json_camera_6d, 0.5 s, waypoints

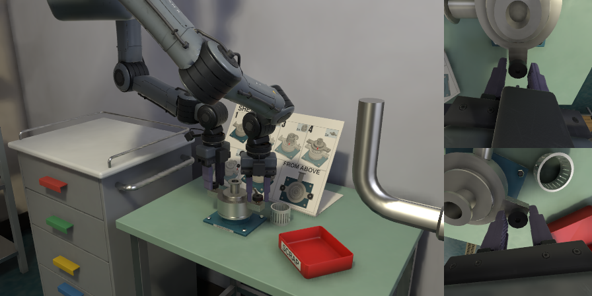R 100 134 1129, 1 95 32, 100 0 -5, 36. L -24 104 1213, 1 95 32, -72 23 -65, 36. Base. Camera 593, -1 -95 -32
{"right": {"position": [0.100, 0.134, 1.129], "rotation": [0.049, -0.321, 0.946, 0.999, 0.003, -0.051], "gripper": 0.036}, "left": {"position": [-0.024, 0.104, 1.213], "rotation": [0.692, 0.226, -0.686, -0.722, 0.232, -0.652], "gripper": 0.036}, "base": [0.000, 0.000, 0.000]}

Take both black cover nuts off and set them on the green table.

{"right": {"position": [0.100, 0.133, 1.129], "rotation": [0.694, -0.241, 0.679, 0.720, 0.215, -0.660], "gripper": 0.036}, "left": {"position": [-0.024, 0.104, 1.213], "rotation": [0.044, 0.324, -0.945, -0.999, 0.027, -0.038], "gripper": 0.036}, "base": [0.000, 0.000, 0.000]}
